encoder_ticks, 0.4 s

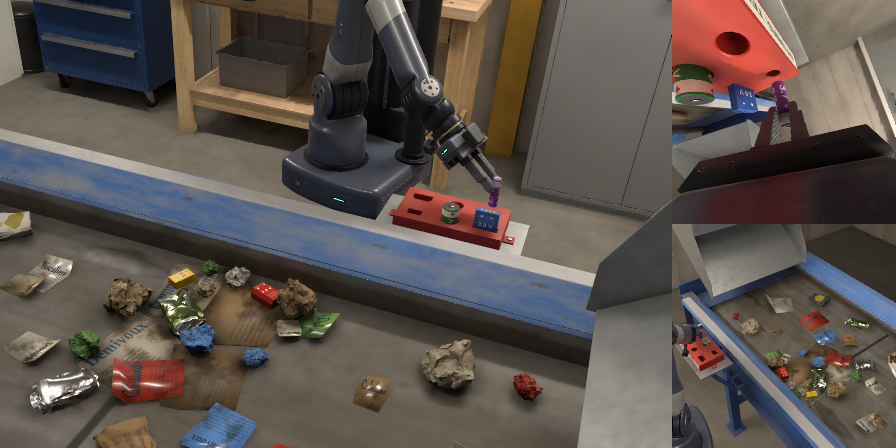R joints -64 17 113 93 20 -108, 203 463 190, 2 80 -60, -100 3 0, 17. Torso joints 505. Camera 1481 904 914, -71 -45 -54, -56 83 5
1320,2246,3336,3103,2270,819,17,505

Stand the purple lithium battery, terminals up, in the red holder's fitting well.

1322,2251,3335,3111,2275,808,0,505
